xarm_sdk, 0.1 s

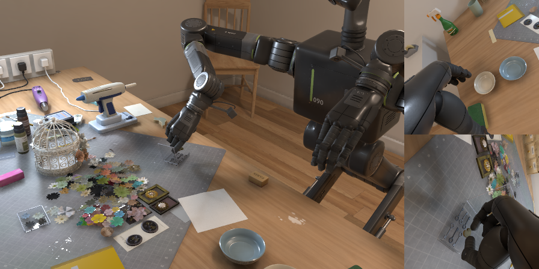R 454 -290 787, 6 -43 -90, 89 42 -14, 4, tips 18 33 107, 18 60 108, 6 45 62, -10 43 56, -22 42 51. L 440 211 1010, 0 0 -100, -100 0 0, 96, tips 15 12 123, 21 -106 124, 4 -106 125, -13 -107 122, -28 -104 102. Camera 1098 537 1405, -59 -65 -47, -76 65 4
right.set_servo_cartesian([454.0, -290.0, 786.6, -171.1, 23.9, 119.0])
right.set_gripper_position(36)
right.move_thumb(17.5, 33.3, 106.5)
right.move_index(18.1, 59.6, 107.9)
right.move_middle(6.3, 45.2, 62.5)
right.move_ring(-9.9, 43.1, 55.8)
right.move_little(-21.9, 42.0, 50.5)
left.set_servo_cartesian([439.8, 210.9, 1009.8, 179.9, 0.1, -89.9])
left.set_gripper_position(850)
left.move_thumb(15.0, 12.0, 123.1)
left.move_index(21.1, -105.6, 124.2)
left.move_middle(4.0, -106.2, 125.3)
left.move_ring(-12.6, -106.9, 121.5)
left.move_little(-28.1, -104.4, 102.2)

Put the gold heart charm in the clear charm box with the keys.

right.set_servo_cartesian([454.0, -290.6, 783.5, -171.0, 23.9, 119.0])
right.set_gripper_position(5)
right.move_thumb(18.3, 38.5, 103.1)
right.move_index(19.2, 53.8, 105.0)
right.move_middle(6.3, 44.4, 63.0)
right.move_ring(-10.0, 43.3, 55.7)
right.move_little(-21.5, 42.1, 50.4)
left.set_servo_cartesian([439.9, 210.9, 1009.7, 180.0, 0.1, -89.9])
